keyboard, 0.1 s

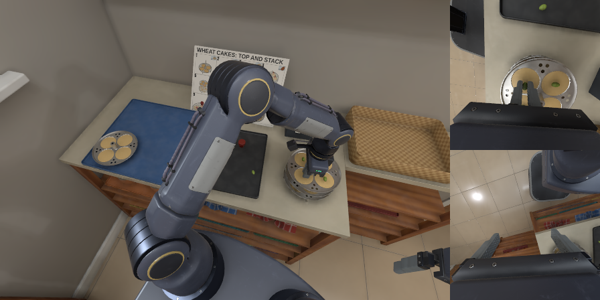R 403 473 26, 0 100 0, -89 0 45, 110. L 279 623 356, 0 100 0, 19 0 98, 10. Base. Head 27 54. Camera 739, 0 81 59, 100 0 0

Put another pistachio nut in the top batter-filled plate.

L> a1 f3 x2
